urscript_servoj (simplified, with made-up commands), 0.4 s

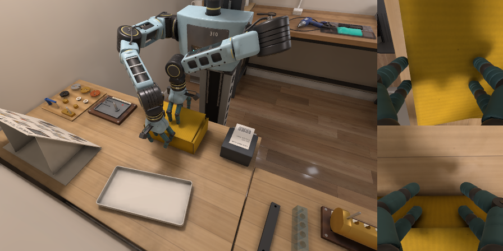R joints 98 7 -111 64 -74 77 -36, 546 -21 64, 0 0 -100, -1 -100 0, 51, tips 19 -34 131, 19 34 131, -19 34 131, -19 -34 131. L joints 117 13 -116 104 -70 67 81, 407 0 100, 4 0 -100, 100 0 4, 83, tips 19 50 131, 19 -49 131, -19 -48 131, -19 50 131. Torso joints 681. Base. Camera 892 295 647, -59 -31 -74, -43 90 -3
right: servoj([1.7157, 0.1189, -1.9313, 1.1090, -1.2831, 1.3359, -0.6342])
right: rq_move(138)
right: set_thumb([0.019, -0.034, 0.131])
right: set_index([0.019, 0.034, 0.131])
right: set_middle([-0.019, 0.034, 0.131])
right: set_ring([-0.019, -0.034, 0.131])
left: servoj([2.0382, 0.2324, -2.0223, 1.8129, -1.2198, 1.1607, 1.4102])
left: rq_move(66)
left: set_thumb([0.019, 0.050, 0.131])
left: set_index([0.019, -0.049, 0.131])
left: set_middle([-0.019, -0.048, 0.131])
left: set_ring([-0.019, 0.050, 0.131])
set_torso([0.681])
set_base([0.000, 0.000, 0.0000])

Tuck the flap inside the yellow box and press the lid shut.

right: servoj([1.7145, 0.1174, -1.9312, 1.1052, -1.2823, 1.3364, -0.6358])
right: rq_move(137)
right: set_middle([-0.019, 0.033, 0.130])
right: set_ring([-0.019, -0.035, 0.131])
left: servoj([2.0018, 0.2224, -2.0251, 1.7526, -1.1974, 1.1770, 1.3576])
left: rq_move(90)
left: set_thumb([0.019, 0.046, 0.131])
left: set_index([0.019, -0.040, 0.131])
left: set_middle([-0.019, -0.041, 0.132])
left: set_ring([-0.019, 0.042, 0.132])
set_base([0.000, 0.000, 0.0001])
